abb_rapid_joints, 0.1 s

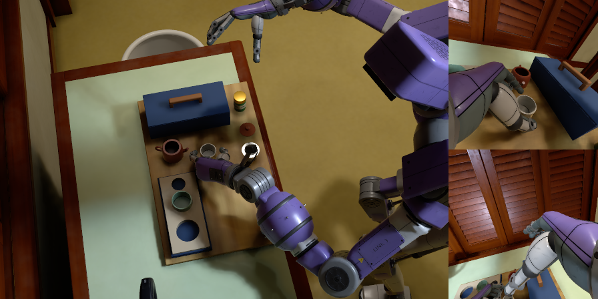R joints 90 48 -23 121 -121 74 -105, 560 -129 1129, 31 70 -64, 95 -20 23, 96, tips 15 -12 123, 21 106 124, 4 106 125, -13 107 122. L joints 73 31 -48 98 36 -44 80, 619 2 848, 14 -77 -62, -98 -18 0, 37, tips 15 -11 124, 15 -82 125, 6 -43 74, -10 -40 66. Torso joints 345. Base. Camera 482 869 2438, 5 -48 -87, -100 -8 -2
T_ROB_R: MoveAbsJ [89.5,47.9,-23.3,121.5,-120.6,74.0,-104.7], vmax, fine, tool0;
T_ROB_R: g_MoveTo 96.0;
T_ROB_R: Set_thumb [14.9,-12.0,123.1];
T_ROB_R: Set_index [21.1,105.6,124.2];
T_ROB_R: Set_middle [3.9,106.3,125.3];
T_ROB_R: Set_ring [-12.6,106.7,121.6];
T_ROB_L: MoveAbsJ [72.5,31.1,-48.4,98.2,36.4,-43.8,79.7], vmax, fine, tool0;
T_ROB_L: g_MoveTo 37.3;
T_ROB_L: Set_thumb [15.1,-10.6,124.4];
T_ROB_L: Set_index [14.6,-82.5,125.2];
T_ROB_L: Set_middle [6.0,-43.3,73.8];
T_ROB_L: Set_ring [-10.0,-40.2,66.0];
Set_torso [345.4];
Set_base [0.0,0.0,0.0];

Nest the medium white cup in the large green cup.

T_ROB_L: MoveAbsJ [72.5,31.2,-48.4,98.3,36.4,-43.8,79.8], vmax, fine, tool0;
T_ROB_L: g_MoveTo 32.9;
T_ROB_L: Set_thumb [15.0,-14.6,124.4];
T_ROB_L: Set_index [14.6,-78.5,125.2];
T_ROB_L: Set_middle [6.0,-43.3,73.9];
T_ROB_L: Set_ring [-10.1,-40.3,65.8];
